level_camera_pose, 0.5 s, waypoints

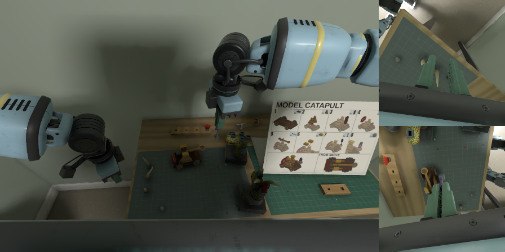R 90 364 350, 0 100 -1, 21 -1 -98, 3. L -234 504 253, 0 100 0, -52 0 86, 22. Base. Camera 643, 0 73 68, 100 0 0
R523591337500600499521499402003 L442626313500600500448500586022 B500500500

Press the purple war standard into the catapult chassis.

R523591338500600499521499402000 B479524539
